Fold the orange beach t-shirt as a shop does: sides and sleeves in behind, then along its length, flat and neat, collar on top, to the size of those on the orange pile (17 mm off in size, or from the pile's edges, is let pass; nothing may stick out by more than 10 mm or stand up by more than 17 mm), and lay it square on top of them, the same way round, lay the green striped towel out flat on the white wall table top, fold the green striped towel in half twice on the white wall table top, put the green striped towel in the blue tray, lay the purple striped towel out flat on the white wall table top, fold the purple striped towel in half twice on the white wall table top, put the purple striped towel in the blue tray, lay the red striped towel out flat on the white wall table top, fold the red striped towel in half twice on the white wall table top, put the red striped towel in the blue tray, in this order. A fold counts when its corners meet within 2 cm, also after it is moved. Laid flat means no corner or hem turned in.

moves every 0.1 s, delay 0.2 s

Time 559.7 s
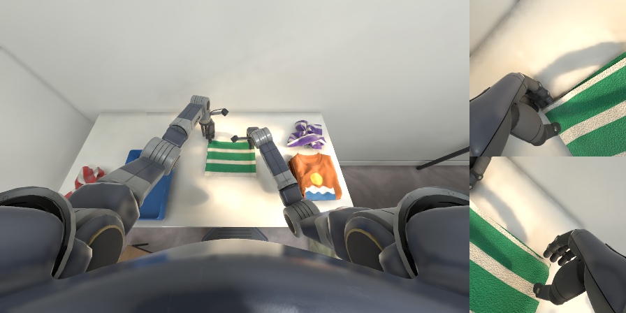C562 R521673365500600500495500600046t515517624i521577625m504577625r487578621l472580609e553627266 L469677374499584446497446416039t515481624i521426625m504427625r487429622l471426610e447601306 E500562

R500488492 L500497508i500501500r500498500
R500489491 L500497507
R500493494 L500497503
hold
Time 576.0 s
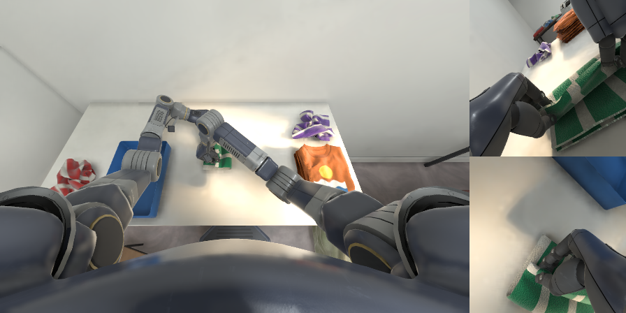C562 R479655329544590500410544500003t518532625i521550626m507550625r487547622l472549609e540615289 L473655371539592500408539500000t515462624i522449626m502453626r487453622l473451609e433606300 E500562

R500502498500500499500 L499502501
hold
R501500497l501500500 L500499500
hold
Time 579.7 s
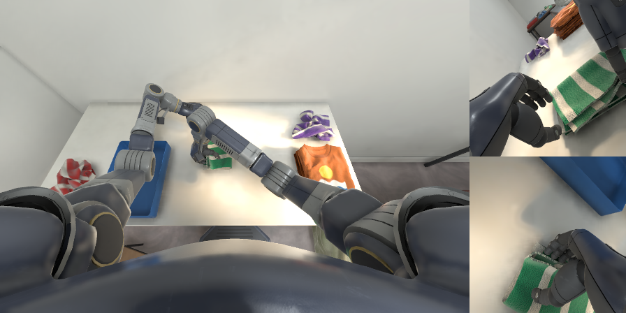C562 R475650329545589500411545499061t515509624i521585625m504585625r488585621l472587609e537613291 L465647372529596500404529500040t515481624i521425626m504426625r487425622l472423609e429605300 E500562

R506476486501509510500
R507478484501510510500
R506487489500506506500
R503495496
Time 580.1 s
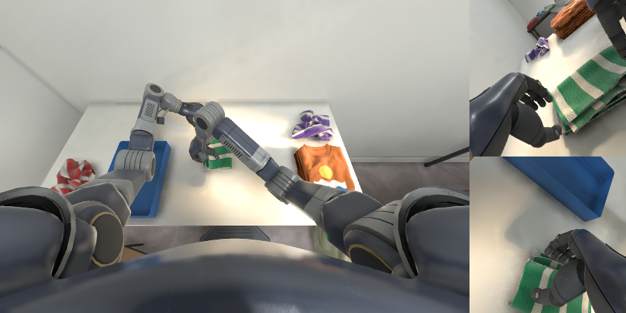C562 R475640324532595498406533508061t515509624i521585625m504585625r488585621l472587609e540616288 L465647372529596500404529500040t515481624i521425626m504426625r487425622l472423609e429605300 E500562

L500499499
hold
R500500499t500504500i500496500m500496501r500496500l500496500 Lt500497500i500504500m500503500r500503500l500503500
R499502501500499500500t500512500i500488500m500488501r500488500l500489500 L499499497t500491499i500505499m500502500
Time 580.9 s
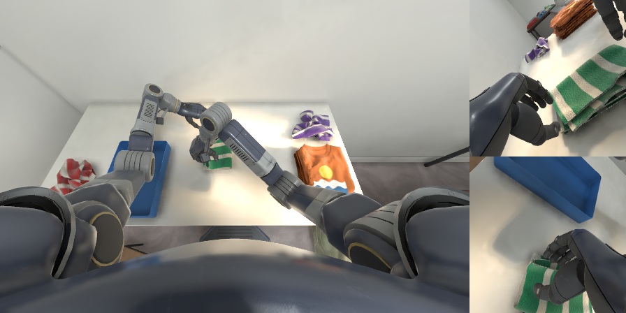C562 R475638323528596496405528511041t515519624i521575626m504574626r488575622l472577609e541618286 L463647371529596500404529500031t515475624i521429625m504428625r487428622l472426609e428605299 E500562

R494515507501495499500t501500500i500498500m500499500 L490507492500500498500t500501500
R495515506501496499500t501512497i500492498m500495499 L491508491500500498500
R496514505500497499500t500499500i500499500m500499500 L493509491500500498500
R498511503i500502500m500499500 L495507492500500498500
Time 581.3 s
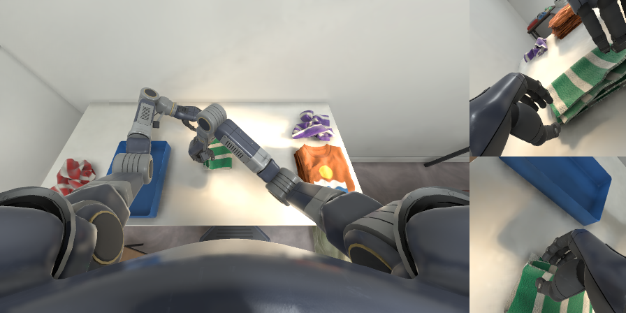C562 R473644326530595499405530503032t515524624i521570625m504572625r488571622l473573609e540616288 L459649369531595500405531500034t515477624i521429625m504428625r487428622l472426609e427606297 E500562

R499508502i500504501 L496505494
R500504500 L499503496
hold
hold
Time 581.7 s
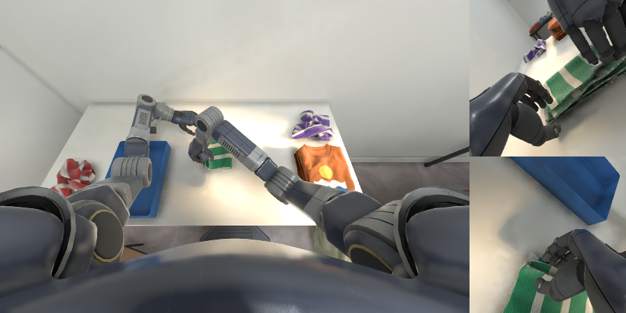C562 R471650328531595499405531500031t515524624i521570625m504570625r488571622l473573609e539616288 L456653366534594500406534500034t515478624i521428625m504428625r487428622l472426609e426608295 E500562

hold
hold
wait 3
R501501498500499501500 L502500499500500498500t500495500i500505500m500505500r500505500l500505500
R501503497500499502500 L502501498500500497500
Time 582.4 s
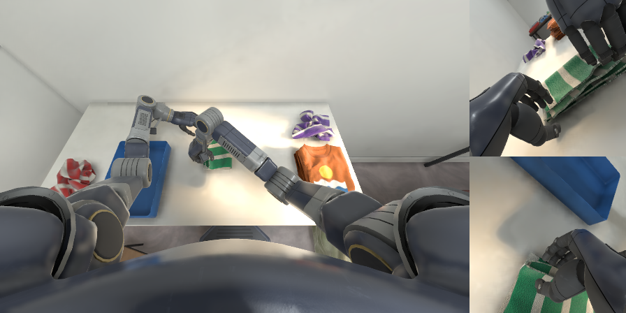C562 R471650328531595500405531500032t515524624i521570625m504571625r488571622l473573609e539616288 L456653366534594500406534500034t515478624i521428625m504428625r487428622l472426609e426608295 E500562

R501505496501500503500 L502503498500500495500t500499500i500501500m499500500
R502506495501500504500 L502505498500500494500t500491498i500504499m500502499
R502508496500500505500 L502506498501500494500t500499500i500501500m500501500
R502509497500500504500 L503507498501500494500t500493498i500504499m500503499
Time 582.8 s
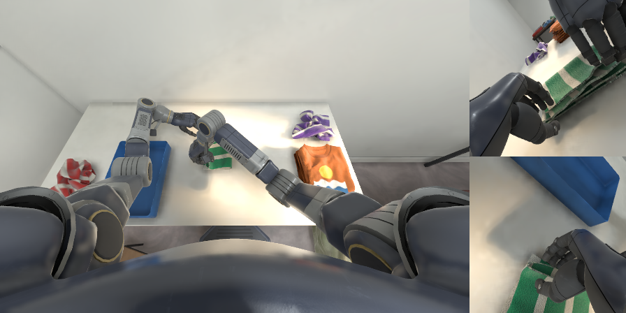C562 R471652327528596500404528500032t515524624i521570625m504571625r488571622l473573609e540617287 L457654366539592500408539500027t515474624i521432625m504432625r487433622l472430609e426607296 E500562

R501509497500500503500 L504506498500500494500t501486496i500508498m500505499
R501508497500500503500 L504506498500500495500t500503501i500499501m500500501
R502506498 L503505498500500497500
R502504499 L503503498500500498500i500495501
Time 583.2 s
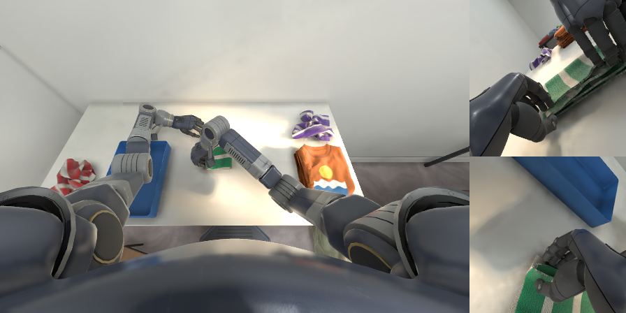C562 R471656326522598500402522499032t515524624i521570625m504571625r488571622l473573609e543620283 L458657365548588500412548500009t516462621i521439624m504436624r487433622l472431609e427606298 E500562

L502501499m500499500
hold
R501500499
hold
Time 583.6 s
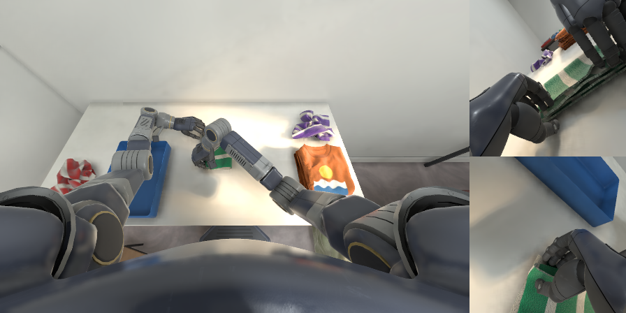C562 R471657326521598500402521500032t515524624i521570625m504571625r488571622l473573609e543620282 L459659365550587500413550500024t515472624i521434625m504434626r487433622l472431609e427604300 E500562

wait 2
R502499499t500504500i500495500m500496500r500495500l500496500 L503499498t500494500i500504500m500506500r500505500l501505500
R504499499 L504498498
R506498499t500504500i500495500m500495500r500495500l500495500 L505497498t500495500i500504500m500506500r500505500l500505500
R506498499t500503500i500495500m500495500r500495500l500495500 L506497499t500495500i500505500m500506500r500505500l500504500
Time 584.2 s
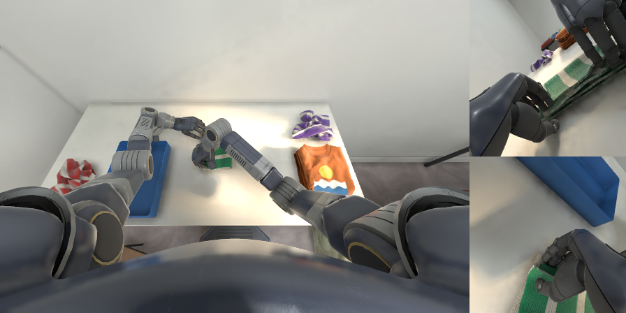C562 R472658326521598500402521499028t515525624i521568625m504568625r488568622l472571610e544620282 L460659365550587500413550500018t515470625i521436625m504437626r487436622l472433609e428604299 E500562

R506498499t500503500i500495500m500495500r500495500l500494500 L506497499t500496500m500506500r500505500l500504500
R506498499t500503500i500495500m500495500r500495500l500494500 L506497499t500495500i500505500m500506500r500506500l500505500
R505499499t500503500i500495500m500495500r500495500l500494500 L505497498t500495500i500505500m500506500r500506500l500504500
R504499499t500503500i500495500m500495500r500495500l500494500 L503498498t500495500i500505500m500506500r500506500l500505500
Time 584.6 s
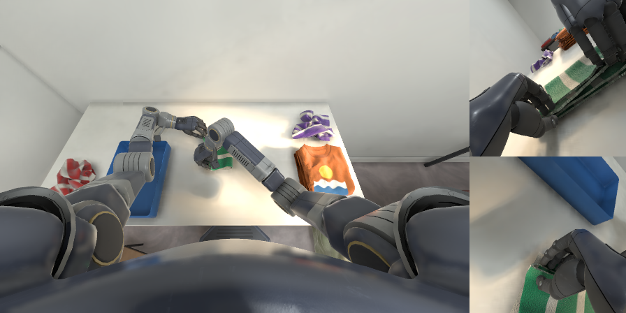C562 R474657326521598500402521500018t515529624i521561625m504562625r488562622l472564610e545621281 L461658365550587500413550500006t515464625i521441625m504444626r487442622l472439609e428605299 E500562

Rt500504500i500494500m500495500r500495500l500494500 Lt500495500i500505500m500507499r500506500l500505500
Rt500504500i500494500m500495500r500495500l500494500 Lt500493500i500506500r500506500l500505500
Rt499504500i500494499m500495500r500495500l500494500 Li500507499l500505500
Rt499504500i500494499m500495500r500495500l500494500 Lt500495498l500505500
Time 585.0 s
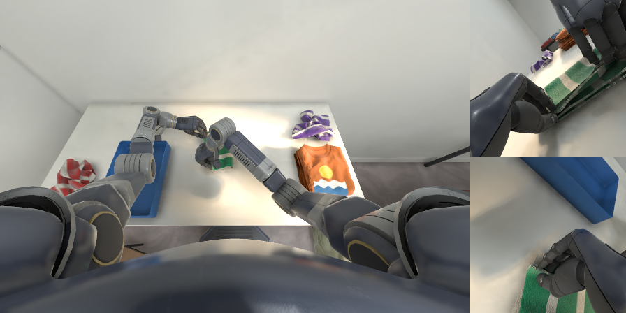C562 R475657326521598500402521500007t516533624i521555626m504556625r488555622l472556610e545621281 L462658365550587500413550500000t515462626i521445626m504449627r487450622l472445609e429606298 E500562

Rt500505500i500494499m500495500r500495500 Lt501478492i499513495m501508496
Rt500506500m500494500r500495500 Lt503464485i498519492m501511494
Rt500504499i500498499m500498499 Lt505454477i497524489m502513493
Rt501519493i499490496m500494496 Lm502512493
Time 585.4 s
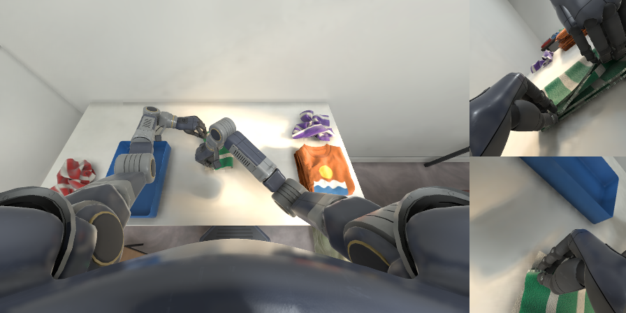C562 R475657326521598500402521500002t515534625i521550626m504552626r488549622l472550610e545621281 L462658365550587500413550500000t516461626i522448626m504451626r487453622l472451609e429606298 E500562

Rt503532486i497482492m501490494 Li499525488
R501500499t505540479i497477489m501487493
Lt507463479
Ri496479489
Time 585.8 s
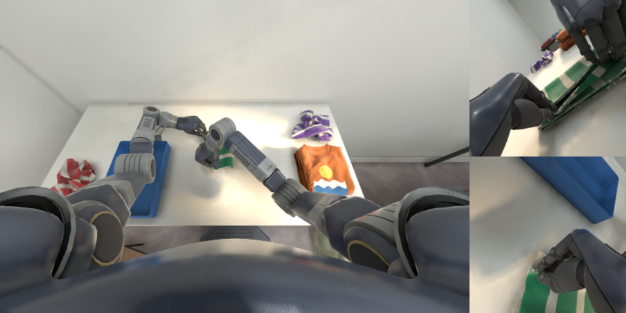C562 R475657326521598500402521499000t515538624i523549625m504551626r488547622l472549610e545621281 L462658365550587500413550500000t513453624i522448626m504450627r487453622l472451609e429606298 E500562

hold
Lm501514492
hold
hold
hold
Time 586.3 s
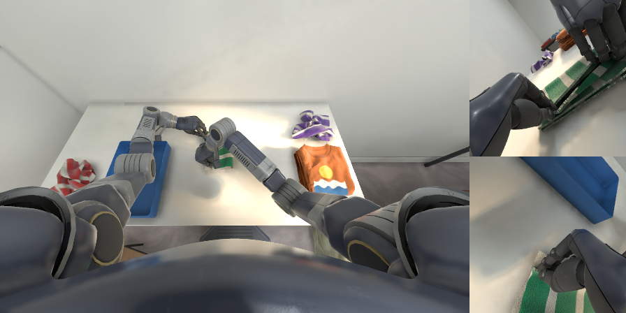C562 R475657326521598500402521499000t515540624i522548625m506552626r488547622l472549610e545621281 L462658365550587500413550500000t513453624i522448626m504450627r487453622l472451609e429606298 E500562

R501498499 L502497499500500501500
R501497499 L503495500
R502495499 L504492500500500502500
R502494500 L506490500501500503500
R502493500 L507490500500500503500e498502497
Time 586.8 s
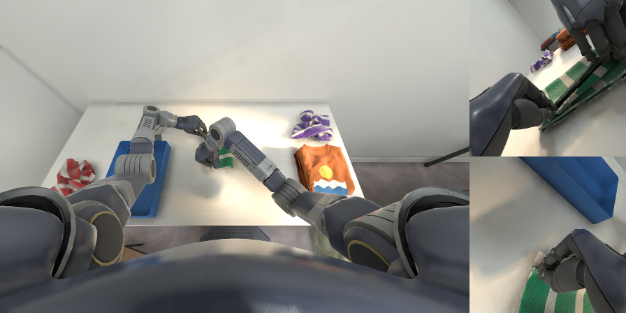C562 R475656326521598500402521499000t515540624i522548625m506552626r488547622l472549610e545621281 L463657365549587500413549500000t513453624i521448626m503450627r487453622l472451609e429607298 E500562

R502493499 L508490501500500503500
R503492500 L508489502500500503500
R503492500 L509490501500500503500
R504492500 L510490501500500503500
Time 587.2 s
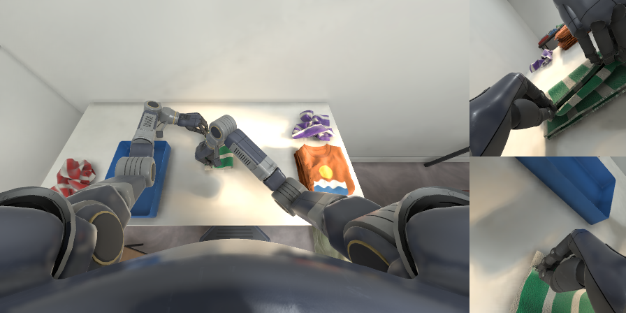C562 R475654326521598500402521499000t515540624i522548625m506552626r488547622l472549610e545621281 L465653366545589500411545500000t513453624i521448626m503450627r487453622l472451609e428608296 E500562

R504493500 L510490501500500504500
R504493500 L509491501500500504500
R504494499 L509493500500500503500
R504495499 L507495500501500502500
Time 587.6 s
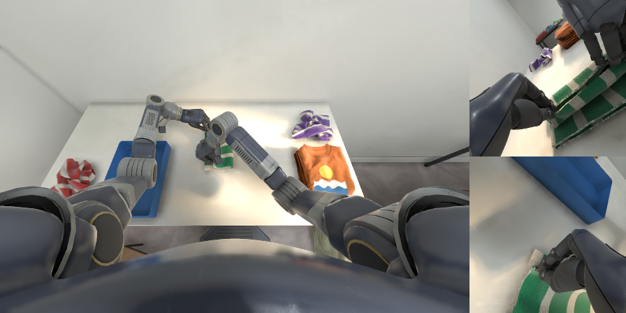C562 R477650327521598500402521500000t515540624i522548625m506552626r488547622l472549610e545621282 L469649367541591500409541500000t513453624i521448626m503450627r487453622l472451609e430609296 E500562

R503496499 L505496500
L503497500500500501500
hold
hold
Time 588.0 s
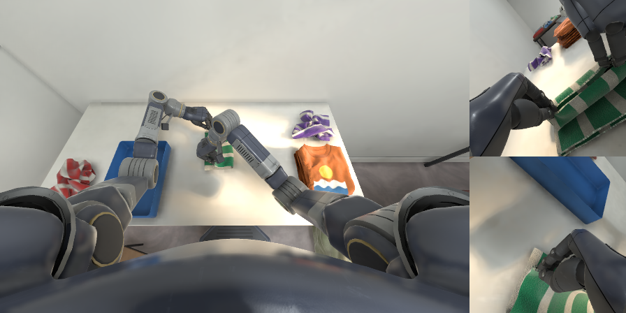C562 R478648327521598500402521499000t515540624i522548625m506552626r488547622l472549610e546621282 L471647368538593501407538500000t513453624i521448626m503450627r487453622l472451609e430609296 E500562

hold
R502498499 L502498499
R503496499500500501500 L504496500500500501500
R504494499 L507494501500500503500
R505493498 L509492502500500504500
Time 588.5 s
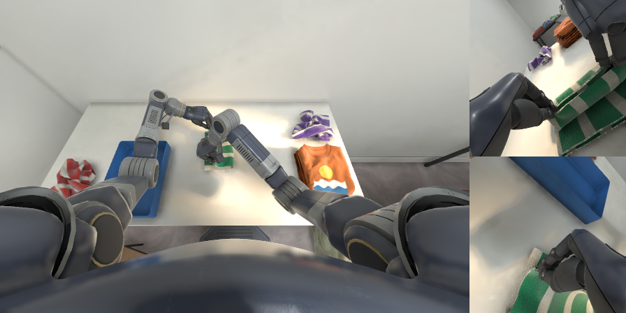C562 R478648327521598500402521499000t515540624i522548625m506552626r488547622l472549610e546620282 L472647368537593500407537500000t513452624i521448626m503450627r487453622l472451609e431609296 E500562

R506491498 L510491502500500504500
R506491498500500501500 L511491502501500504500
R506491498 L511492503501500504500
R507491498499500501500 L512492503500500504500
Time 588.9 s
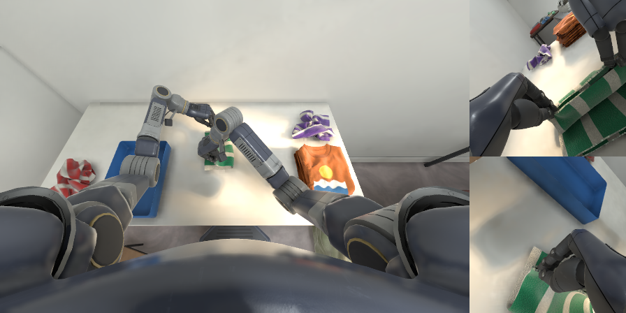C562 R480645327520598500402520499000t515540624i522548625m506552626r488547622l472549610e546621282 L475644369533594500406533500000t513452624i521448626m503450627r487453622l472451609e432608297 E500562

R507490499 L512492502500500504500
R508491499500501501500 L512493502500500504500
R507492499 L512494502500500504500
R507493499500500501500 L511494501500500504500
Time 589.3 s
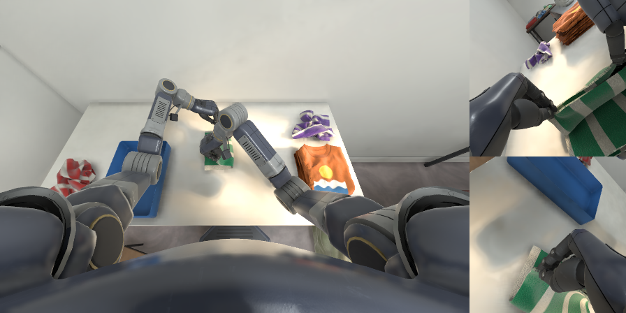C562 R482641326519598500402519499000t515540624i522548625m506552626r488547622l472549610e547621282 L479641371527596500404527500000t513452624i521448626m503450627r487453622l472451609e433607299 E500562

R506495499 L508496500500500503500
R504496498 L506497500500500502500
hold
hold
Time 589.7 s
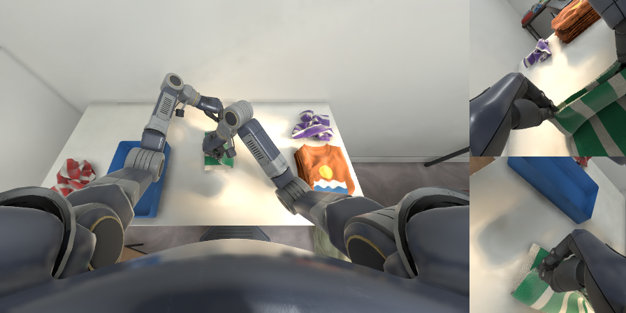C562 R485639326517598500402517500000t515540624i522548625m506552626r488547622l472549610e548621282 L483639372522598500402522500000t513452624i521448626m503450627r487453622l472451609e435605301 E500562

hold
hold
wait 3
R498501499 L496501499
R495503499500499499500 L492502499501499499500
